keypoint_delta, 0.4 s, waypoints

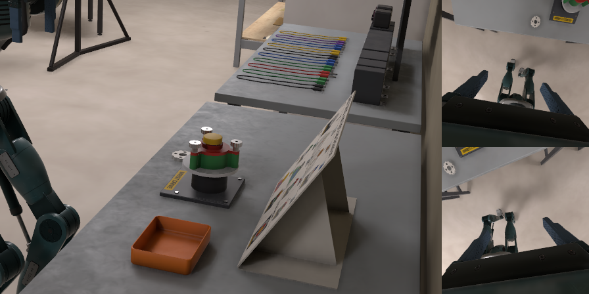R -375 371 1541, 0 100 0, -35 0 -94, 110. L -208 299 1876, 0 100 0, -35 0 -94, 110. Base. Camera 1540, 3 37 93, 100 -8 0

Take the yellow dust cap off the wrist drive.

R501501499499499500499499500 L501500499499500501499500501 B604456518
